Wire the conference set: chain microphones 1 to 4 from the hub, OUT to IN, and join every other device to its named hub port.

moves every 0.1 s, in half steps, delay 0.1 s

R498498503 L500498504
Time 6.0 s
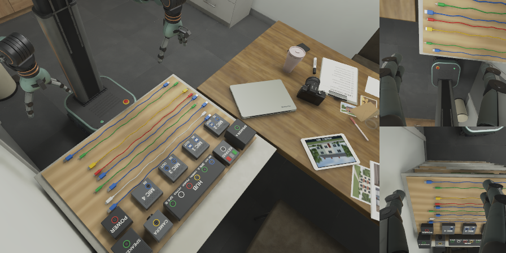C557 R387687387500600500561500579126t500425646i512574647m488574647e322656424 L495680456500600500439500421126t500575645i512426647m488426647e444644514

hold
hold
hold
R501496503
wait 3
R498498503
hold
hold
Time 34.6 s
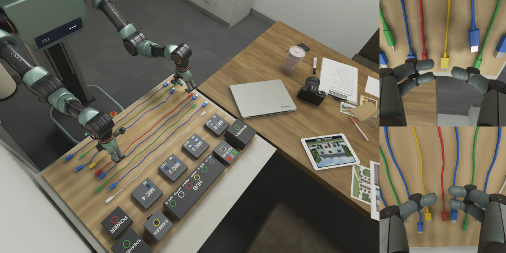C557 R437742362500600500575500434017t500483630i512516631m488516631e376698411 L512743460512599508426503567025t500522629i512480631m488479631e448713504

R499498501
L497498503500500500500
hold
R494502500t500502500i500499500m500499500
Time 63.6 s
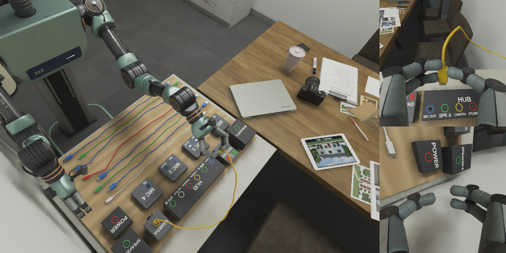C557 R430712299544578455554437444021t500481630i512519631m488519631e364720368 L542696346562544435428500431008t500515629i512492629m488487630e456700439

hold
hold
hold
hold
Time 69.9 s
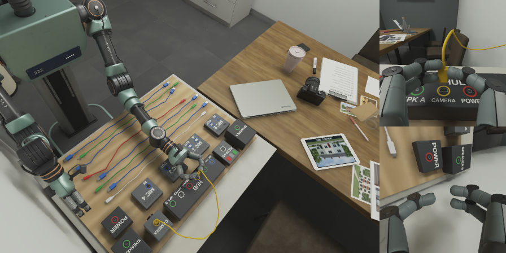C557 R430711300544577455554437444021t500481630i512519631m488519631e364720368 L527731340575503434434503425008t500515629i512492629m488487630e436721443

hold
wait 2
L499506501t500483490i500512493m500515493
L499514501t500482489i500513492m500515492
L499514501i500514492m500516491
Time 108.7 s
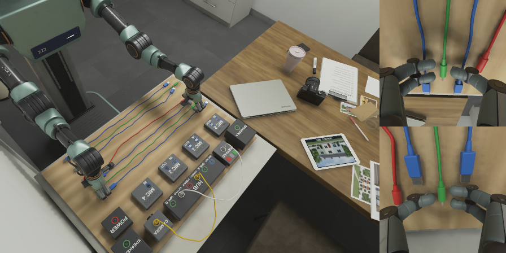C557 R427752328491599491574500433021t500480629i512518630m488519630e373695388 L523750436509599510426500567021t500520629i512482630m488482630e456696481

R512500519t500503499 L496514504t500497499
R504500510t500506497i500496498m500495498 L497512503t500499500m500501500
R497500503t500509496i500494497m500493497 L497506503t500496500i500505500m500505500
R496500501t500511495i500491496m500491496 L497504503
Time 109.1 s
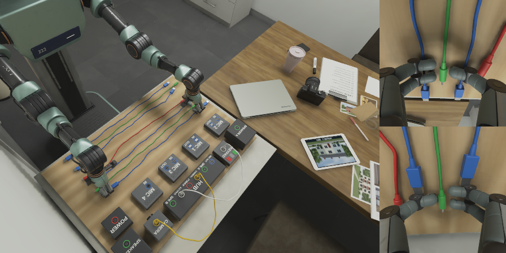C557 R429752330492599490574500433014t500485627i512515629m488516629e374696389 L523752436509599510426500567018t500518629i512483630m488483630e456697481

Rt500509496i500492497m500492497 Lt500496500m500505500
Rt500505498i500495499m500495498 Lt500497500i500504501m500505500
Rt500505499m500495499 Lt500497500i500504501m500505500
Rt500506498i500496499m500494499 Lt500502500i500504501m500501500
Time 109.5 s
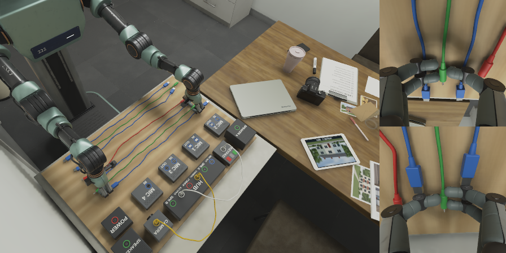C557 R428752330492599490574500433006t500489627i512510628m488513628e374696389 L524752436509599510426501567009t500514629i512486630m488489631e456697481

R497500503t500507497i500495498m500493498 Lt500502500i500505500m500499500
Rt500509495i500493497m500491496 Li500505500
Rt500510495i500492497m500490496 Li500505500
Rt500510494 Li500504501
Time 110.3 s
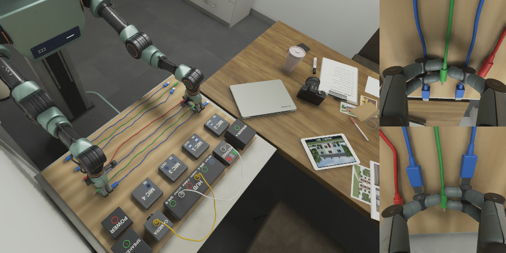C557 R429752330492599490574499433005t500489628i512510629m488512630e374696389 L524752436509599510426501567008t500515629i512492630m488489631e456696481

Lt500487493i500510495m500510495
Li500510495m500510494
hold
Lt500488493
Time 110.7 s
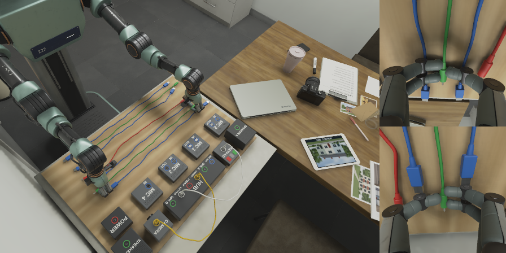C557 R429752330492599490574499433005t500489628i512510629m488513630e374696389 L523752436509599510426500567004t500512629i512492630m488490630e456697481

hold
R498486504 L496484501500500500500i500510495
R500462506501502499500 L494460500499498499500
R504438507495512491500t500511493i500491496m500489495 L492438494492488494500t500490494i500508496m500509495
R505424509488528481500 L489426494484474485500t500491495m500508496
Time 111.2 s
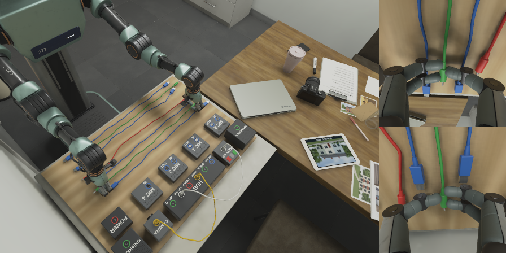C557 R429746330493599489572497431004t500490629i512510630m488513630e374697389 L523746435511599508424503565004t500512629i512492630m488490630e455698481

R508424512483540469500 L488422490474460478500i500507496
R511422509481550461500 L489422485466450474500i500508496
R514430506482552457500 L492428480459446475500m500509496
R520432504485554454500t500512492i500490494m500488494 L497430476454446477500m500508496
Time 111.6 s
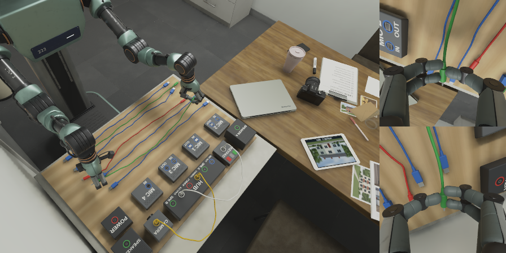C557 R432731332513596476543473414004t500489629i512510630m488512631e370707394 L522731432527596492410528534004t500512629i512493630m488490631e451708484

R524434500487554450500 L500434473450448481500
R529436496490552447500 L503436470447450483500
R531442493494548446500 L507442466447452486500
R537442490497546443500 L509442459444454489500
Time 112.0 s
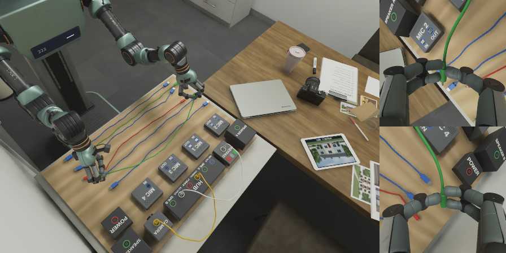C557 R438719331532587462503459409004t500489629i512509630m488512631e369712396 L523719426543586474410543493004t500512629i512493630m488490631e448712485

R542444484498542442500 L515444454439456493500
R548444478500540438500 L521444446435458494500
R558444469504538436500 L530446438435464497500m500509496
R570446458506536435500 L537446425435468500500t500489494i500509495m500510495
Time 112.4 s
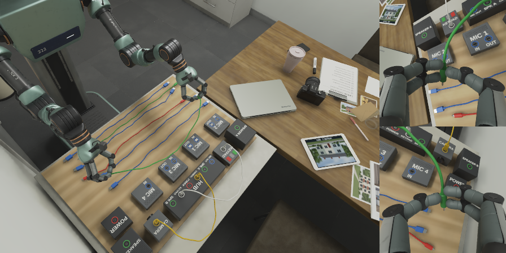C557 R448708327552569450460468414004t500489629i512509630m488512631e369714398 L527708415558569456421535450004t500512629i512493630m488490631e445714484

R580448448507530439500 L548448416438474503500t500488493i500510494m500511494
R585456442507522448500 L555454409443480503500t500487492i500511494
R575464445505514461500 L552464420459486502500
R557476456503508473500 L541474438473492500500
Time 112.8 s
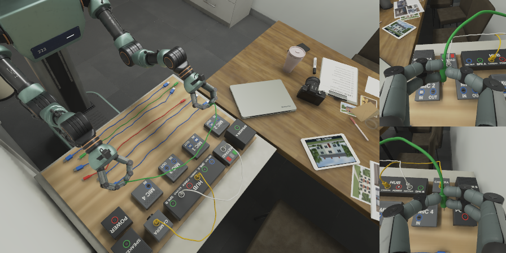C557 R465698315565549442436493423004t500489629i512509630m488512631e372707396 L538698398566549442431507428003t500512629i512493630m488491631e447708480

R535484473502504485500 L524482461484496501500
R513492491500502494500 L509492486
R500496500 L500498500499500499500t500489494i500509495m500510495
L498498504t500490495i500508496m500509496
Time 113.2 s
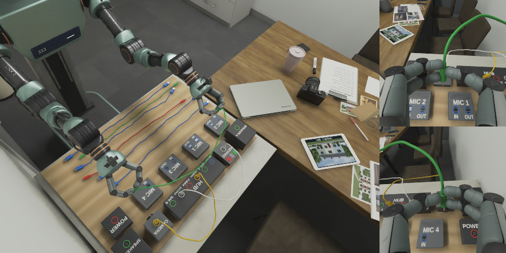C557 R471695310567543440433500425004t500489629i512509630m488512631e375700393 L542695390567544440433500425003t500512630i512493631m488491631e450701476

Lt500490494m500509495
hold
B505500497
B515501490
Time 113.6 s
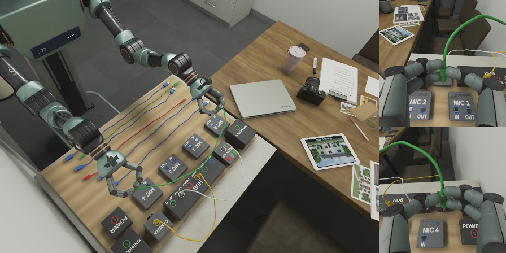C557 R471695310567543440433500425004t500489629i512509630m488512631e375700393 L542695390567543440433500426003t500512630i512493631m488491631e450701476

B529501481
R503506494500500500500 B541501474
B550501470
R499500499 B553501467
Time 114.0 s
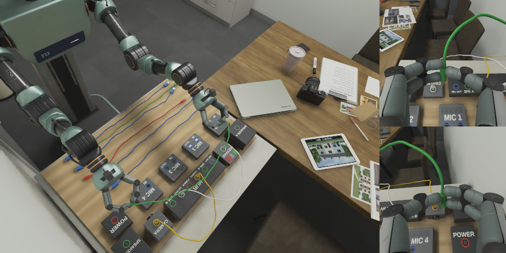C557 R470695296564543436429500429004t500489629i512509630m488512631e378699385 L546695372564543436429500429003t500512630i512493631m488491631e456701465

B551501468
B544501472
B532501479
B519500487
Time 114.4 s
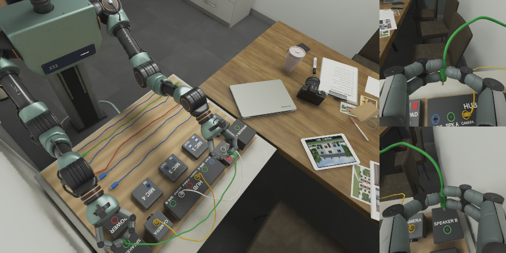C557 R468696272558543431424500435004t500489629i512509630m488512631e384700369 L550696341558544431423501436003t500512630i512493631m488491631e468701442

hold
hold
hold
hold
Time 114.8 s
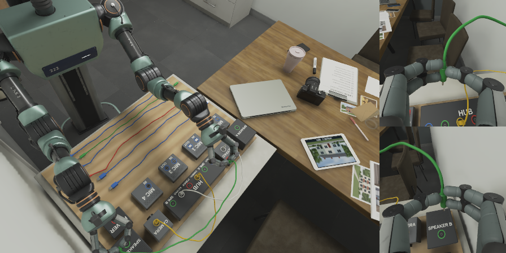C557 R466695269557543430423500437004t500489629i512509630m488512631e384700365 L549695337557543430422501437003t500512630i512493631m488491631e471701436

hold
hold
hold
hold
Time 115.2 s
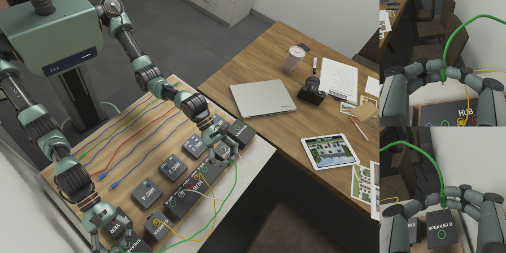C557 R467695268557543430423500437004t500489629i512509630m488512631e384700365 L549696337557543430422500437003t500512630i512493631m488491631e471701436

hold
hold
hold
hold
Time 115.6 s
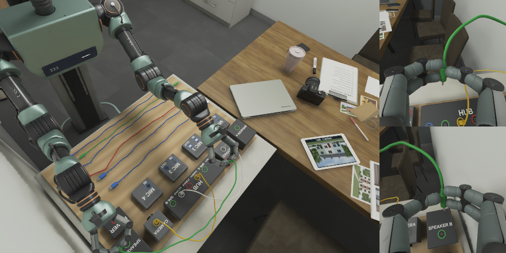C557 R466695269557543430423500437004t500489629i512509630m488512631e384700365 L549695337557543430422500437003t500512630i512493631m488491631e471701436

R509518507492488494500
R517544517483478486500
R503580528477476481500
R483596535475480477500
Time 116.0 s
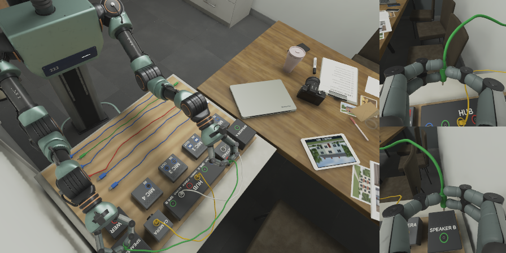C557 R469701271566534433429499429004t500489629i512509630m488512631e382704366 L549695337557543430422500437003t500512630i512493631m488491631e471701436

R474598533478488480500
R477588525484496485500
R483576517492500488500
R490560510498502493500
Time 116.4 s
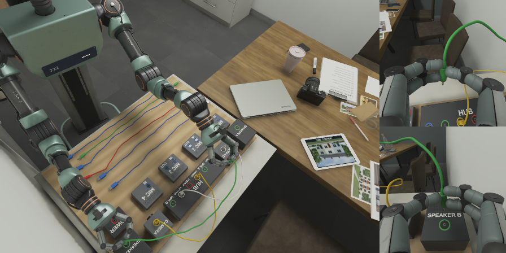C557 R465720276574517435434498425004t500489629i512509630m488512631e372722375 L549695337557543430422501437003t500512630i512493631m488491631e471701436

R495534503
R500510503
R500498503498500499500
hold
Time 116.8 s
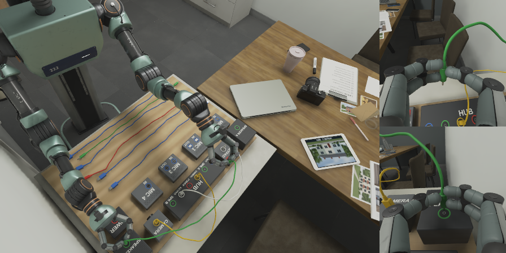C557 R464726277574515434433499425004t500489629i512509630m488512631e370724377 L549695337557543430422500437003t500512630i512493631m488491631e471701436

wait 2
R499498502t500515490i500489493m500487493
R498500503502500501500t500517488i500486492m500484491
R498502503t500518487i500486491
R499502502i500485491m500483490
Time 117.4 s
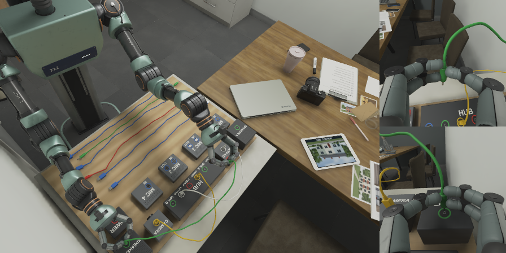C557 R464727277574515434433499425004t500489630i512509630m488512631e370725377 L549695337557543430422500437003t500512630i512493631m488491631e471701436

R499504502t500518486
R499506502
R498510503
R499508502
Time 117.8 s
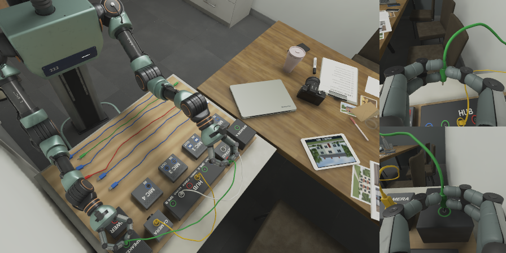C557 R464728277574515434433499425004t500489630i512509631m488512631e370725377 L549695337557543430422500437003t500512630i512493631m488491631e471701436

R499506502
hold
hold
hold
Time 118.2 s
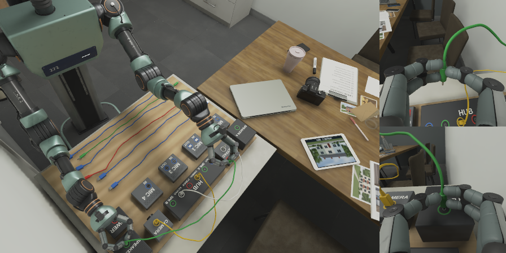C557 R464729277574515434433499425004t500489630i512509631m488512631e370725377 L549695337557543430422500437003t500512630i512493631m488491631e471701436

hold
hold
hold
hold
hold
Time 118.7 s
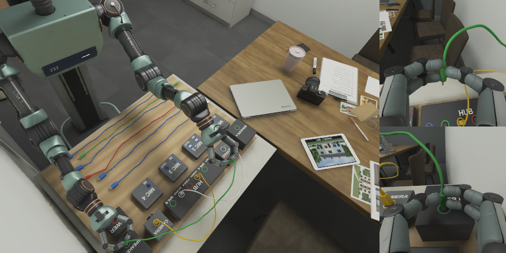C557 R464730277574515434433499425004t500489630i512509631m488512631e370725377 L549695337557543430422500437003t500512630i512493631m488491631e471701436

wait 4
R498506503
R498514503498500499500
R498522503500500500500
R498528503503500502500
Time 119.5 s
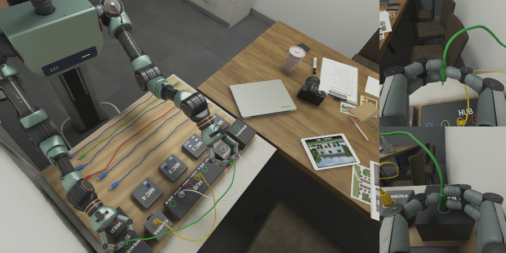C557 R464730277574514434433499425004t500489630i512509631m488512631e370725377 L549695337557543430422500437003t500512630i512493631m488491631e471701436

R498536503505500507500
R498536503505500507500
R496534505505500507500
hold
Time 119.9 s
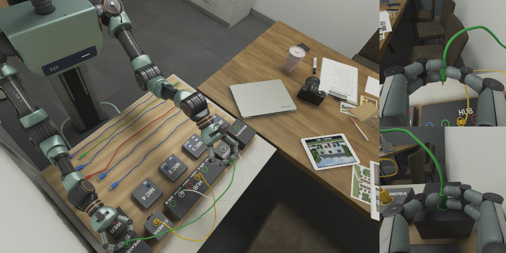C557 R464732277573515434433499426004t500489630i512509631m488512631e370724377 L549695337557543430422500437003t500512630i512493631m488491631e471701436

hold
hold
hold
R498526503503498502500
R498518503502498501500
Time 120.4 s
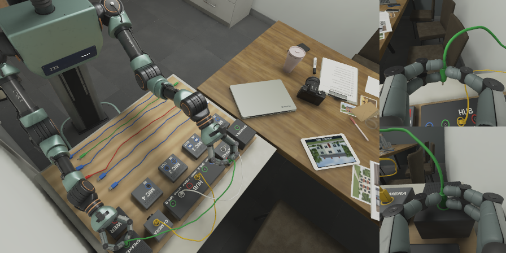C557 R464732277573516434433499426004t500489630i512509631m488512631e371724377 L549695337557543430422500437003t500512630i512493631m488491631e471701436

R499510502500500500500
R500504503498500499500
R500500503t500513490i500490493m500488493
Rt500502496i500500497m500497497
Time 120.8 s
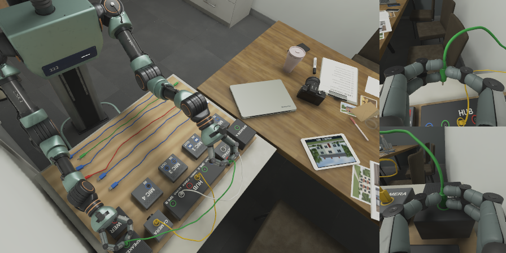C557 R464732277574515434433499426004t500489630i512509631m488512631e370725377 L549695337557543430422500437003t500512630i512493631m488491631e471701436

Rt500494500i500506500m500504500
Rt500493500i500508500m500505500
Rt500493501i500508501m500506500
R498494503t500497500i500504500m500503500
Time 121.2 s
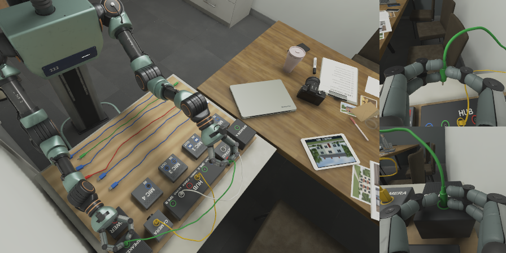C557 R464733277574515434433499425014t500484629i512515630m488515631e370725377 L549695337557543430422500437003t500512630i512493631m488491631e471701436

R492490507t500499500i500501500
R488488511
R482488516m500499500
R478482524498498499500
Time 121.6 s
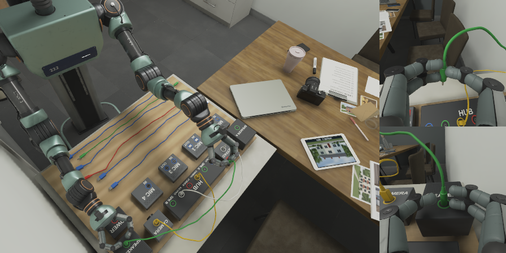C557 R463731278574515434433499425018t500482629i512517630m488517630e369726378 L549695337557543430422500437003t500512630i512493631m488491631e471701436

R470458547495490503500
R463434575490478510500
R459432603484468513500
R461448622483462515500
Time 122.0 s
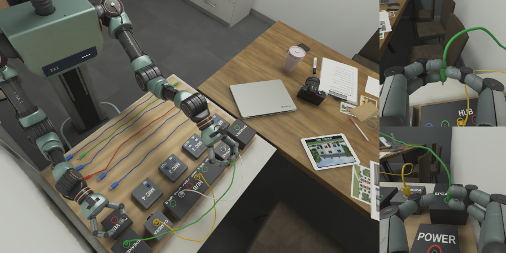C557 R456722289579515441441493420017t500482629i512517630m488516630e363732384 L549695337557543430422500437003t500512630i512493631m488491631e471701436

R460464637480460515500
R463476637480460512500
R463486639481460511500
R463494642481460508500
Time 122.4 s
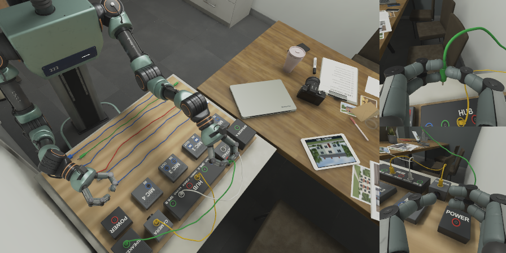C557 R448716320592517464469475408017t500482629i512517630m488516630e349741396 L549695337557543430422500437003t500512630i512493631m488491631e471701436

R464502641482462506500
R464508641486462504500
R463514642489462501500
R463518639493462499500
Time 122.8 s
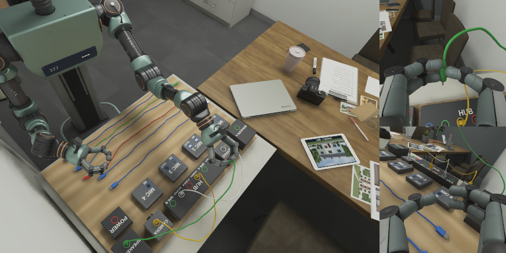C557 R441716345597518483490466407017t500482629i512517630m488516630e341745406 L549695337557543430422500437003t500512630i512493631m488491631e471701436

R464524638497462498500
R465530633501464498500
R468536623504466498500
R471540610507468498500
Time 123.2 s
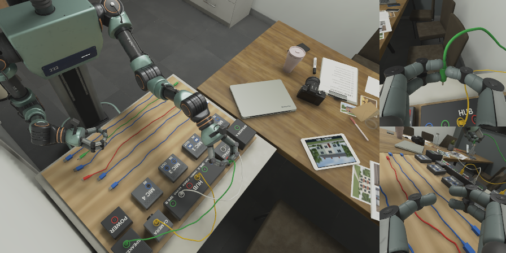C557 R434722373598517506512464408017t500482629i512517630m488516630e332746423 L549695337557543430422501437003t500512630i512493631m488491631e471701436

R478544582507470498500
R485544554504476498500
R493528528500484500500
R497510510500494500500
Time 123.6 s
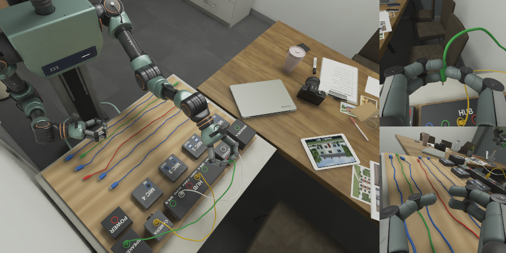C557 R430730388596515525528467410017t500482629i512517630m488516630e327744434 L549695337557543430422500437003t500512630i512493631m488491631e471701436

hold
hold
B500500499
B498501490
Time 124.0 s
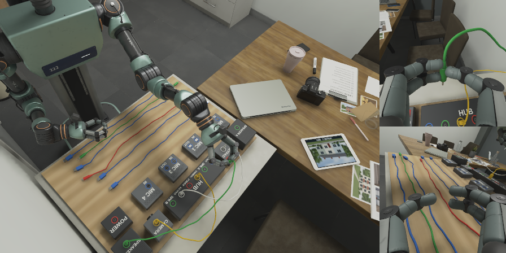C557 R429731389595516526530467411017t500482629i512517630m488516630e327744434 L549695337557543430422500437003t500512630i512493631m488491631e471701436

B495504473
B492507454
B490509442
B489510435
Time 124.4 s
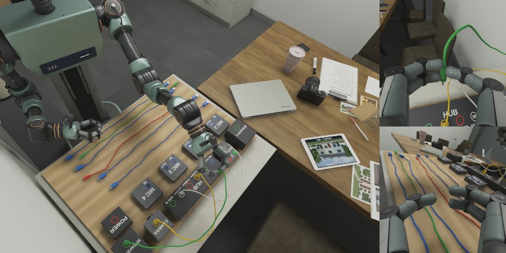C557 R420731386598516515520467408017t500482629i512517630m488516630e323744443 L533695321549543424416500446003t500512630i512493631m488491631e467701428

B488510435
B490509441
B492507453
B496504472
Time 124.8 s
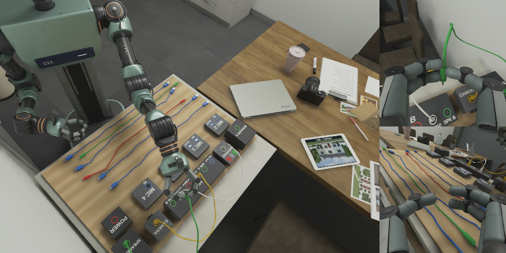C557 R406731385599515499504467406017t500482629i512517630m488516630e320744457 L506695302536543417408501461003t500512630i512493631m488491631e459701418

hold
hold
hold
hold
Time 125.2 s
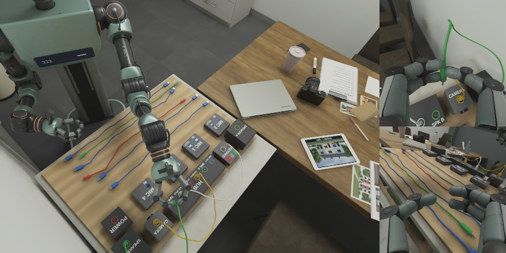C557 R405731384599516497502467406017t500482629i512517630m488516630e320744458 L504696300534543417407501462003t500512630i512493631m488491631e458700417

hold
hold
hold
hold
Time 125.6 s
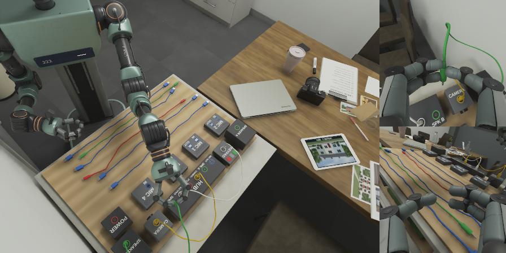C557 R405731385599516497502467406017t500482629i512517630m488516630e320744458 L504695300534543417407500462003t500512630i512493631m488491631e458701417

hold
hold
hold
hold
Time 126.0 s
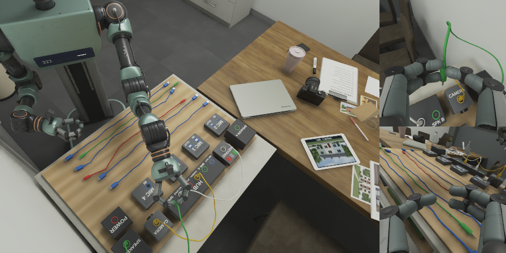C557 R405731385599516497502467406017t500482629i512517630m488516630e320744458 L504695300534543417407500462003t500512630i512493631m488491631e458701417

hold
L511510511497512492500
L525524519493524484500
L528538528485534477500i500509495
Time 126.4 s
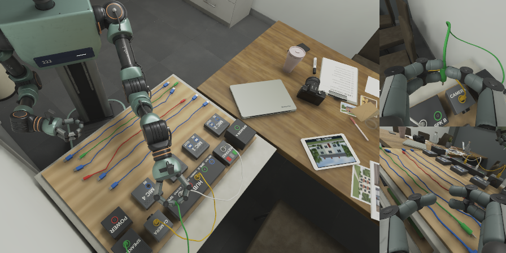C557 R404731385599515497502467406017t500482629i512517630m488516630e320744458 L505697301531541414406503467003t500512630i512493631m488491631e459702418

L517538528474536473500
L504542527464526473500
L499542523454514475500t500489493m500510494
L494534519457500483500t500488492i500510494m500511494
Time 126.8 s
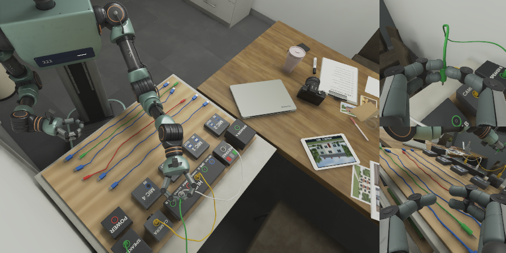C557 R405731385599516497502467406017t500482629i512517630m488516630e320744458 L508705306518519404403516485003t500512630i512493631m488491631e465714430

L496526516466488493500t500486491i500511493m500512493
L492516510470486499500t500489493i500509494m500510494
L491518507472484500500t500490494i500508495m500509495
L492524510473472504500
